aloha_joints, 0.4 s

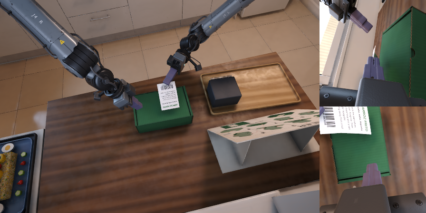R joints 75 45 -116 89 -33 5 41, 479 -193 941, 7 42 -90, 100 1 8, 0. L joints 29 23 -110 83 54 -9 -39, 388 -59 935, 74 -65 -18, -24 0 -97, 0. Torso joints 611. Base. Camera 865 -125 1594, -49 2 -87, 17 98 -7
[0.500, 0.395, -1.914, 1.453, 0.938, -0.161, -0.672, 0.00, 1.315, 0.779, -2.031, 1.557, -0.574, 0.095, 0.723, 0.00, 0.611, 0.000, 0.000, 0.000]

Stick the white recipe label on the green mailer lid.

[0.490, 0.257, -1.882, 1.335, 0.903, -0.198, -0.668, 0.00, 1.314, 0.777, -2.031, 1.531, -0.573, 0.114, 0.714, 0.00, 0.611, 0.000, 0.000, 0.000]
